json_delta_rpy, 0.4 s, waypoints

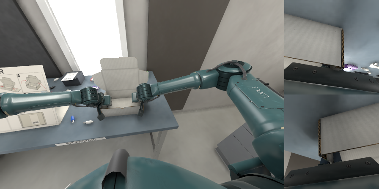R 525 -95 33, 60 -5 -80, 9 100 0, 10. L 540 124 21, 56 -5 -83, 8 100 0, 9. Base. Camera 108 -17 448, 74 -15 -66, -19 -98 0

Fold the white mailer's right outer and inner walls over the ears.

{"right": {"position": {"x": 0.9, "y": 0.7, "z": -29.2}, "rotation": {"roll": 0.2, "pitch": 0.6, "yaw": 0.0}, "grip": 0.08}, "left": {"position": {"x": 1.9, "y": 2.2, "z": -16.0}, "rotation": {"roll": -0.1, "pitch": -2.9, "yaw": 0.4}, "grip": 0.00}}
